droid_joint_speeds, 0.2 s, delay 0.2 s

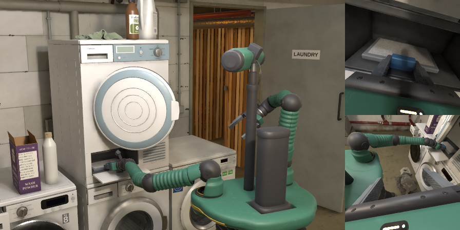R joints 10 -18 -11 122 48 93 49, 307 -86 356, 6 80 -59, 95 14 28, 110. L joints 56 110 106 60 29 -24 38, 805 523 74, 93 25 -29, 26 -97 0, 59. Torso joints 599. Base. Camera -1433 932 851, 92 -34 -20, -35 -94 0

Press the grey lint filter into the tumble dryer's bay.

[-0.01, 0.04, 0.02, -0.03, 0.01, -0.02, 0.01, 0.00, -0.14, -0.08, -0.06, -0.29, 0.18, 0.14, -0.08, 0.55, 0.000, 0.000, 0.000, 0.00]
